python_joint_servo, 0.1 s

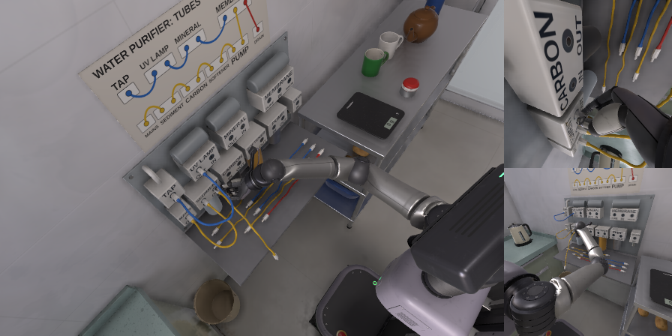R joints 74 17 124 82 61 59 13, 644 113 1002, 70 71 6, -1 9 -100, 0, tips 12 32 103, 13 52 106, 6 38 53, -8 36 47. Torso joints 667. Base. Camera 211 270 1786, 43 -31 -85, -75 -65 -15
arm.servo_j([1.284, 0.295, 2.157, 1.433, 1.061, 1.029, 0.224])
arm.gripper.move(0.000)
arm.move_thumb(0.012, 0.032, 0.103)
arm.move_index(0.013, 0.052, 0.106)
arm.move_middle(0.006, 0.038, 0.053)
arm.move_ring(-0.008, 0.036, 0.047)
torso.move(0.667)
base.move(0.000, 0.000, 0.000)

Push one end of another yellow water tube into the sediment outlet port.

arm.servo_j([1.281, 0.296, 2.154, 1.446, 1.051, 1.028, 0.237])
arm.move_thumb(0.018, 0.062, 0.086)
arm.move_index(0.021, 0.017, 0.085)
arm.move_middle(0.006, 0.038, 0.054)
arm.move_ring(-0.008, 0.036, 0.048)
